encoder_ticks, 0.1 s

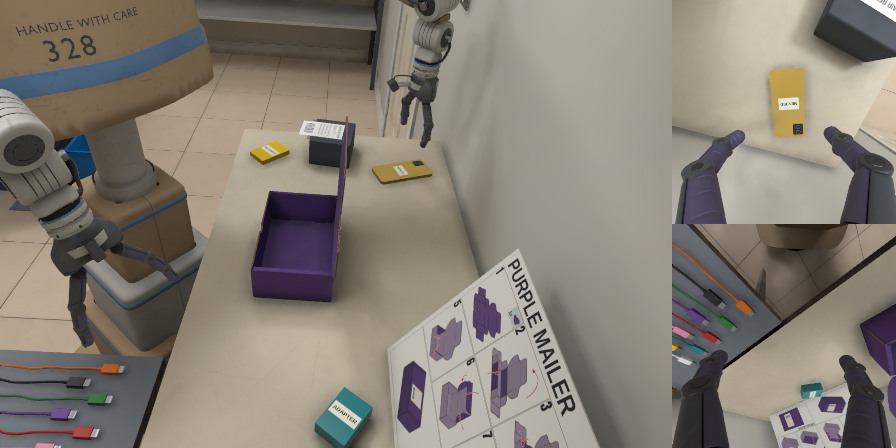R joints 91 33 -114 126 -62 -34 89, 359 -187 130, 34 13 -93, 0 99 14, 126, tips 0 -74 146, 0 74 147. L joints 91 64 -108 64 -74 8 61, 370 571 135, 0 0 -100, -86 51 0, 92, tips 0 55 146, 0 -54 147. Torso joints 585. Base. Camera 861 -342 702, -46 59 -66, 75 65 6
3080,2420,754,3480,1346,1665,3056,126,0,-74,146,0,74,147,3083,2774,818,2777,1204,2137,2742,92,0,55,146,0,-54,147,585,0,0,2048

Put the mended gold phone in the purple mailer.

3080,2420,754,3479,1346,1666,3056,126,0,-74,146,0,74,147,3001,2771,822,2757,1290,2143,2743,92,0,55,147,0,-54,147,585,0,0,2048
